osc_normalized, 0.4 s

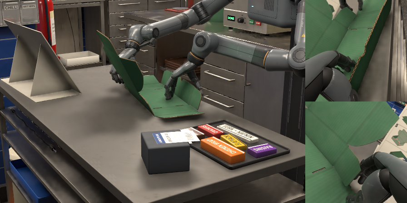R 628 -210 871, 1 23 -97, 90 42 11, 34, tips 17 23 123, 26 73 124, 6 73 124, -15 73 121. L 471 57 867, -11 9 -99, -82 56 14, 96, tips 17 13 122, 29 -106 124, 6 -107 125, -18 -107 121. Base. Camera 1138 1726 1404, -29 -91 -30, -95 31 -1

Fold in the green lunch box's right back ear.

[-0.204, 0.118, 0.019, -0.041, -0.094, 0.396, 1.00, 0.022, 0.167, -0.068, -0.008, -0.110, -0.029, 0.000, -0.064, -0.019, 0.002, -0.023, 0.000, 0.000, 0.000, 0.000, 0.000, 0.000, 0.000, -1.00, 0.000, 0.000, 0.000, 0.000, 0.000, 0.000, 0.000, 0.000, 0.000, 0.000, 0.000, 0.000, 0.000, 0.000, 0.000]
